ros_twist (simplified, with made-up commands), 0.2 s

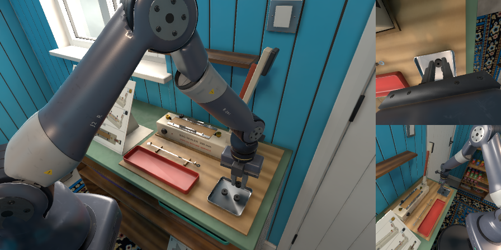R 268 -434 50, 1 1 -100, -48 -88 -1, 19. Base. Camera -168 -311 600, 81 4 -59, 1 -100 -6

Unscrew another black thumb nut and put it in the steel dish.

twist: {linear: {x: -0.039, y: -0.034, z: -0.009}, angular: {x: -0.01, y: 0.02, z: -0.29}}
gripper: {position: 0.015}
cmd_vel: {linear: {x: 0.000, y: 0.000}, angular: {z: 0.00}}
